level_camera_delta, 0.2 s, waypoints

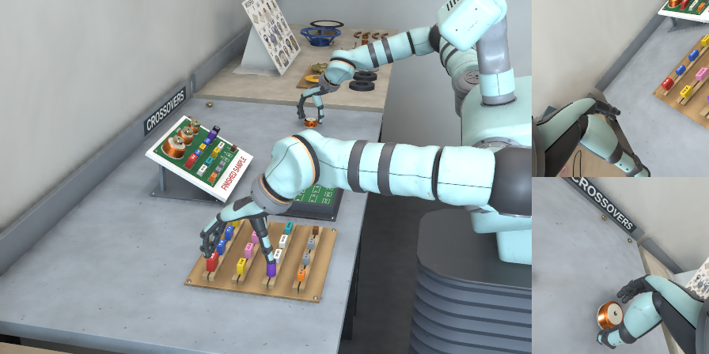R 139 661 1897, 0 100 0, -74 0 68, 57, tips 13 4 105, 18 74 106, 4 74 106. L -36 544 909, 0 100 0, 96 0 -27, 81, tips 13 10 103, 18 -89 104, 3 -90 105. Base. Camera 1538, 0 41 91, 100 -1 0

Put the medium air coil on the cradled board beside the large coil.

R500508500500500500493t500504500i500497500m500495500 L500500500
